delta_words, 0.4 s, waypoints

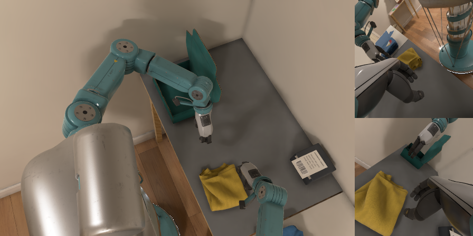R 245 1153 303, 0 100 0, -21 0 98, 34, tips 15 22 124, 21 71 125, 4 71 125. L 86 1127 483, -7 98 19, -35 -20 91, 36, tips 15 -21 124, 21 -72 125, 4 -72 125. Base. Camera 1254, 0 90 43, 100 0 0

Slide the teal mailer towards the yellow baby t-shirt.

R right 3 down 9 near 35 ccw 1 close 1t500500500i500500500m500500500 L left 18 down 23 away 125 tipnear 3 ccw 3 tipright 1t500500500i500500500m500500500 B500500500
